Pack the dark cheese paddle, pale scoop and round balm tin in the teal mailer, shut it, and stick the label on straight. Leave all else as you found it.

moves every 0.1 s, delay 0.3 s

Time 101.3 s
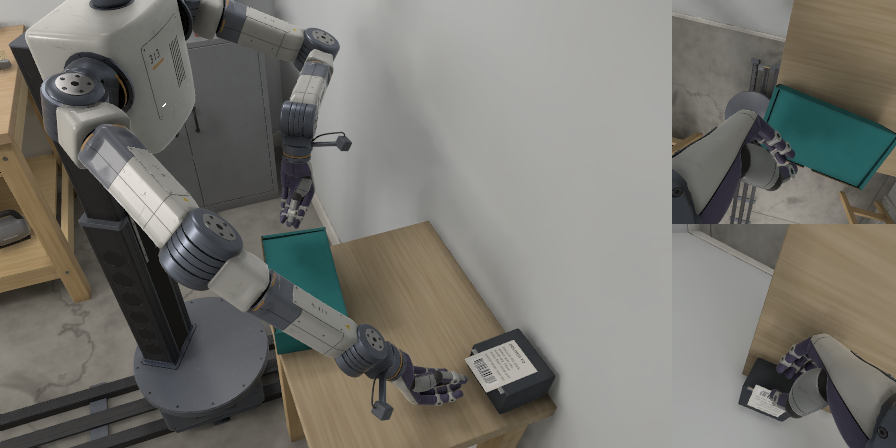C544 R557728375599509508491600499025t515527624i521566625m504567625r488567622l472570609e450647387 L477703460474559423481419444004t515469624i521450626m504450625r488449622l472415609e488657564

R519500509 Lt500495500l500505500
R516500507 Lt500495500l500505500
R512500505 Lt500495500l500505500
R508500504 Lt500493497i500504498m500502499l500515500
Lt501489496i499507497m500503499l501521500
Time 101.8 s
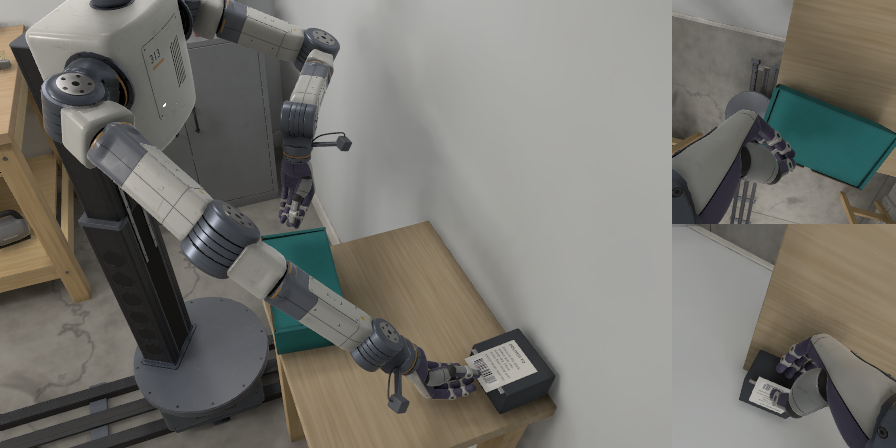C544 R564728378599509508491600499025t515527624i521566625m504567625r488567622l472570609e455649395 L477703460474559424481419444000t515462625i521449626m504450625r488449622l472423609e488657564

Lt500496498i500504498m500501499
Li500503499
Rt500505500i500495500m500495500r500494500l500495500
Lt501497499
Ri500495500m500495500r500494500l500494500 Li499503499m500501500
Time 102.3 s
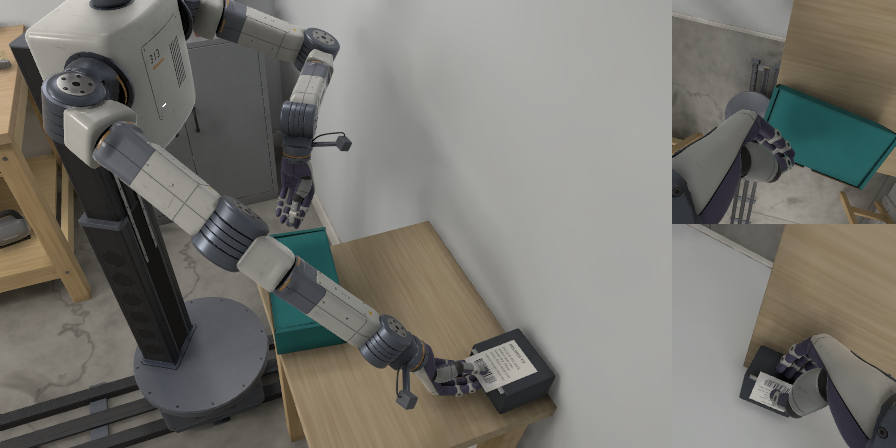C544 R567728380599509508491600499025t515527624i521566625m504567625r488567622l472570609e458652401 L477703460474559424481419444000t515459624i521449625m504450625r488449622l473446609e488657564

Rt500504500i500495500m500495500r500494500l500494500
Ri500495500m500495500r500494500l500494500
Rt500504500i500494500m500495500r500494500l500494500
Rt500504500i500494500m500495500r500494500l500494500
Rt500504500i500494500m500495500l500494500
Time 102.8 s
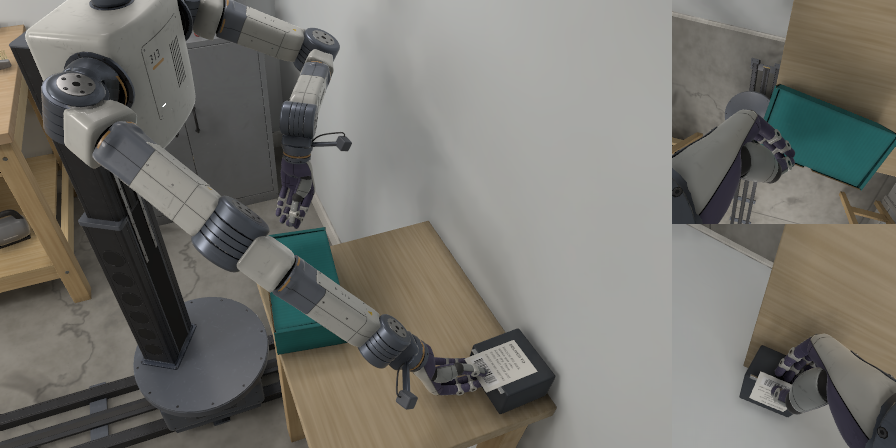C544 R567728380599509508491600499011t515533624i521559626m504559625r488558622l472561610e458652401 L477703460474559424481419444000t515459624i521449626m504450625r488449622l473447609e488657564

Rt500504500m500495500
Rt500504500
R499497499t500503499i499497499m500500499r500495500l500496500
R497492498t501508497i499494498m501499499
R495487497t501513495i499492497m501497498
